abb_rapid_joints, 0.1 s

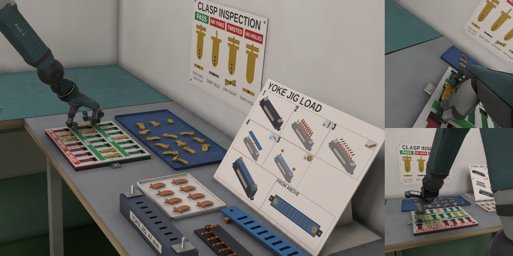R joints 55 12 131 -1 16, 354 -372 18, 16 7 -99, 38 -92 0, 26, tips 17 19 107, 16 74 108, 6 45 65. Torso joints 475. Base. Camera -1359 -509 672, 93 -11 -35, -10 -99 6
MoveAbsJ [54.6,12.5,130.7,-1.1,16.2], vmax, fine, tool0;
g_MoveTo 25.6;
Set_thumb [16.6,19.0,106.6];
Set_index [16.3,74.5,107.8];
Set_middle [6.3,44.6,64.7];
Set_torso [475.0];
Set_base [0.0,0.0,0.0];

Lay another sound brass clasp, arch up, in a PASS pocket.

MoveAbsJ [54.5,13.1,130.6,-1.5,14.9], vmax, fine, tool0;
g_MoveTo 10.4;
Set_thumb [16.7,22.5,105.6];
Set_index [16.7,71.1,106.8];
Set_middle [6.3,44.6,64.6];
